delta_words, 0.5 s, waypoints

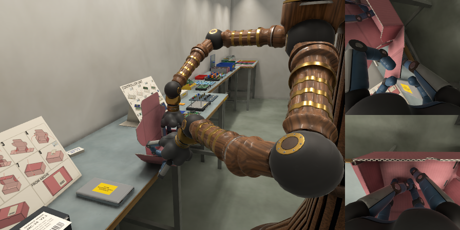R -14 530 1170, -2 100 0, -89 -2 -45, 0, tips 0 27 160, 32 13 189, -1 34 189, -35 1 190. L -51 490 905, -39 74 55, 84 53 -10, 15, tips 0 0 179, 34 0 132, 0 -34 132, -34 0 132. Base. Camera 1362, -1 31 95, 100 4 0

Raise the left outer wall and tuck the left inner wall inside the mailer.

R right 1 down 13 away 1 tipaway 0t500502499i511504501m500501501r502502500 L left 3 up 32 away 20 tipaway 9 ccw 3 tipright 19 close 2t500498499i500500500m500500501r500500500
